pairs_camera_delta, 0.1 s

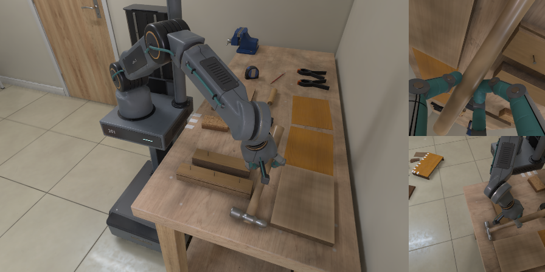R 174 75 734, 32 43 85, -87 -23 44, 16, tips 0 -32 146, 7 6 143, -2 6 145. Camera 1502, 0 -77 -63

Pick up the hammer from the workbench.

position x=-15 y=-3 z=-3 rotation rx=+1.5 ry=-3.8 rz=-3.7 grip=+11 thumb thumb_x=+0 thumb_y=+35 thumb_z=-18 index index_x=-31 index_y=-19 index_z=-29 middle middle_x=+31 middle_y=-23 middle_z=-37
